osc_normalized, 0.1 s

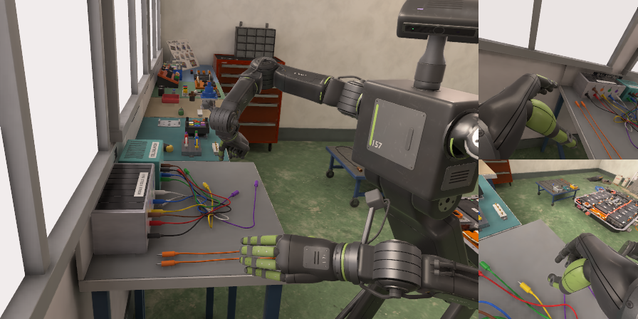R 362 -435 134, 11 -44 -89, -97 -26 1, 13, tips 15 27 124, 15 67 125, 6 43 74, -10 40 66, -22 39 60. L 526 162 191, -2 -85 -53, -96 17 -23, 96, tips 15 12 123, 21 -106 124, 4 -106 125, -13 -107 122, -28 -104 102. Base. Camera 872 685 602, -42 -83 -36, -90 42 6

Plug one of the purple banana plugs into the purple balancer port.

[-0.064, 0.001, -0.022, 0.003, -0.007, -0.106, 0.73, 0.000, 0.000, 0.000, 0.000, 0.000, 0.000, 0.000, 0.000, 0.000, 0.000, 0.000, 0.000, 0.000, 0.000, 0.000, 0.000, 0.000, 0.000, 0.000, 0.000, 0.000, -1.00, 0.000, 0.000, 0.000, 0.000, 0.000, 0.000, 0.000, 0.000, 0.000, 0.000, 0.000, 0.000, 0.000, 0.000, 0.000, 0.000, 0.000, 0.000]
